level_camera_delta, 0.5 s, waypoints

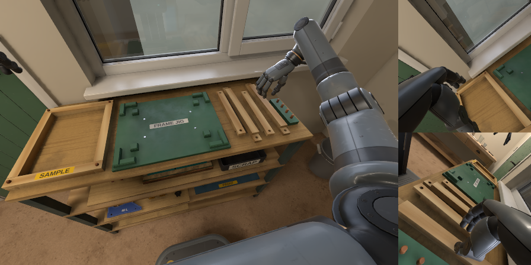R 304 413 568, -2 100 1, -96 -1 -26, 32, tips 17 23 123, 26 71 125, 6 72 124, -15 72 121. L -428 183 292, 0 100 0, 24 0 -97, 96, tips 17 13 122, 29 -106 123, 6 -107 125, -18 -107 121. Base. Head -14 50. Camera 488, 0 77 64, 100 0 0

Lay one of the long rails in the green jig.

R502510501500500499501t500498500i500501500m500500500r500500500 L500500500 B500500500
